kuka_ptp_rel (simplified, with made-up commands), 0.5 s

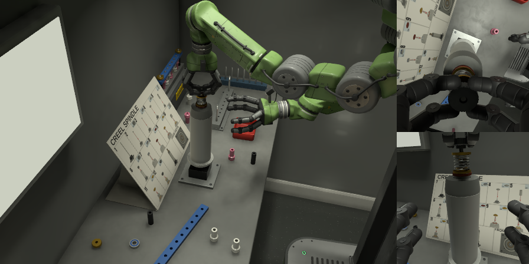R joints -30 -33 20 99 90 19 -8, 505 -37 1030, 97 23 -9, 23 -97 0, 110, tips 18 -63 147, 18 63 147, -18 63 147, -18 -63 147. L joints -22 39 31 46 112 157 149, 607 -12 1116, 0 0 -100, -96 -26 0, 7, tips 18 12 129, 18 -10 130, -18 -11 130, -18 12 130. Torso joints 837. Base. Camera 415 1080 1812, 14 -78 -61, -98 -19 1

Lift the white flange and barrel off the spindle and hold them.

R: GRIP(109.6)
L: PTP_REL {A1 -0.03, A2 0.33, A3 0.31, A4 -0.42, A5 -0.80, A6 0.91, A7 0.92}
L: GRIP(0.0)
L: SET_thumb({thumb_x 0.0, thumb_y 1.1, thumb_z 0.7})
L: SET_index({index_x 0.0, index_y -1.9, index_z 1.4})
L: SET_middle({middle_x 0.0, middle_y -3.2, middle_z 1.7})
L: SET_ring({ring_x 0.0, ring_y 3.0, ring_z 1.0})
